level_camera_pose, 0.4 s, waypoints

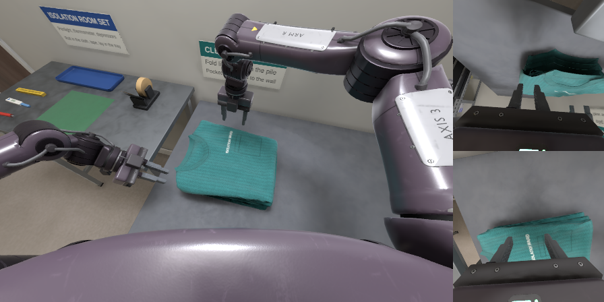R 30 455 435, 0 100 0, 95 0 -31, 66. L -201 478 211, 76 65 -6, 8 -1 100, 22. Base. Head 0 57. Camera 601, 0 84 54, 100 0 0
R507614359500600500595500469066 L450619303576565494508499600022 B500500500 E500500

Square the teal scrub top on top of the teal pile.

R508614359499600500595501469066 L449626299581559496506499600022 B500499500
